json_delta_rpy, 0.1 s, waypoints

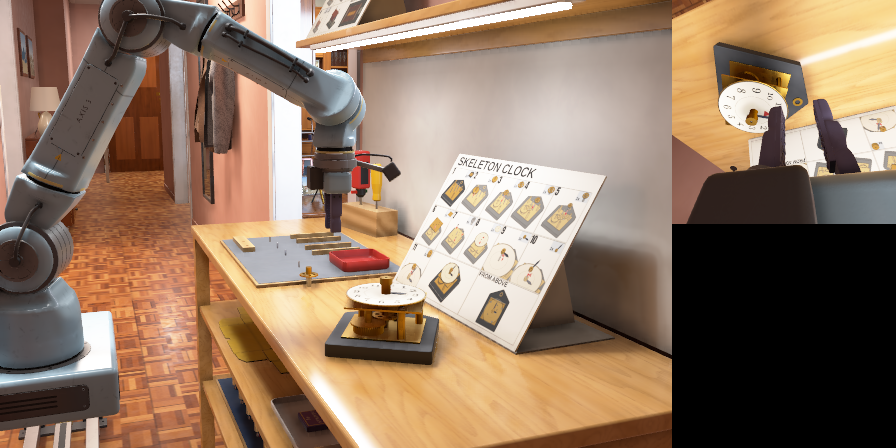R 528 -156 180, 0 0 -100, 9 100 0, 26. Base. Camera 168 -1188 387, 33 93 -19, 94 -33 0

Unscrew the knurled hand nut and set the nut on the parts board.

{"arm": {"position": {"x": 21.7, "y": -28.8, "z": -10.0}, "rotation": {"roll": 0.0, "pitch": 0.0, "yaw": -26.0}}}
